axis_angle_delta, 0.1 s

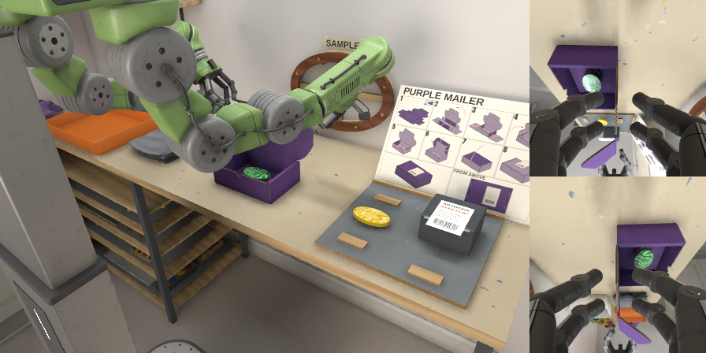R 604 -182 218, 0 60 -80, -100 -1 -1, 30, tips 19 -23 146, 18 23 146, -18 23 146, -18 -23 146. L 603 185 216, 0 -60 -80, 100 1 0, 29, tips 19 23 146, 18 -23 146, -18 -23 146, -18 23 147. Base. Camera -288 -741 682, 65 56 -51, 63 -78 -7

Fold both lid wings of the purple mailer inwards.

right position: 0.0 0.0 0.0; gripper: 3.1; thumb: 0.0 0.0 0.0; index: 0.0 -0.1 0.1; middle: 0.0 0.0 0.1; ring: 0.0 0.0 0.1
left position: -0.1 0.0 0.0; gripper: 2.9; thumb: 0.0 0.0 0.0; index: 0.0 0.0 0.0; middle: 0.0 0.0 0.0; ring: 0.0 0.1 0.0
base: 0.0 0.0 0.0
